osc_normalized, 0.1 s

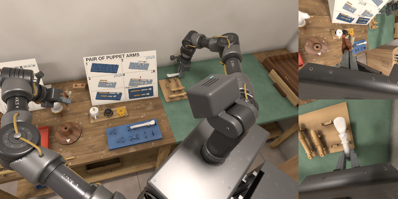R 519 -591 66, 5 9 -100, 85 -53 -1, 14. L 650 122 311, -12 -57 -81, -75 -48 45, 2. Base. Camera 49 292 1047, 38 -47 -80, -73 -68 5

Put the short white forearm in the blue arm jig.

[0.000, 0.000, 0.000, 0.000, 0.000, 0.000, 1.00, 0.000, 0.000, 0.000, 0.000, 0.000, 0.000, 1.00, 0.000, 0.000, 0.000]
